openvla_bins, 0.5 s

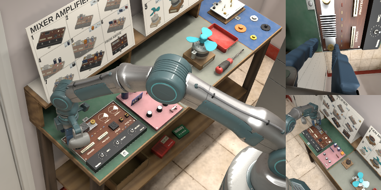R -254 159 1661, -5 64 76, 45 70 -56, 44. Base. Camera 1429, 8 -63 -77

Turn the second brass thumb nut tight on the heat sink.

127 128 128 128 128 128 123 128 128 128
